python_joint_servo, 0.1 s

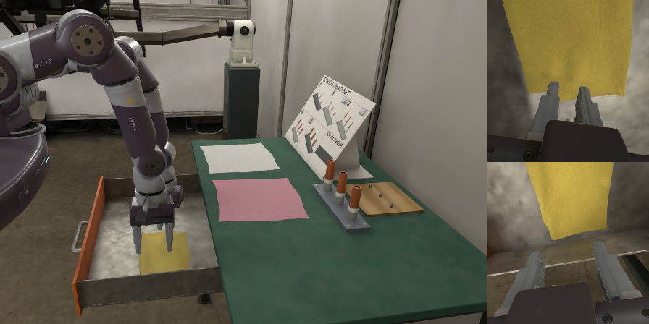R joints -15 39 19 107 0 14 -76, 405 -99 837, 0 0 -100, 100 1 0, 60. L joints -12 54 22 92 1 11 -94, 433 110 757, 0 0 -100, -97 26 0, 23. Torso joints 717. Base. Camera 440 -900 1414, 19 89 -41, 98 -19 4
right.servo_j([-0.256, 0.688, 0.339, 1.866, 0.000, 0.250, -1.321])
right.gripper.move(0.060)
left.servo_j([-0.208, 0.936, 0.390, 1.613, 0.017, 0.199, -1.643])
left.gripper.move(0.023)
torso.move(0.717)
base.move(0.000, 0.000, 0.000)

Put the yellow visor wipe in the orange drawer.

left.servo_j([-0.183, 0.957, 0.372, 1.573, 0.017, 0.237, -1.806])
left.gripper.move(0.028)
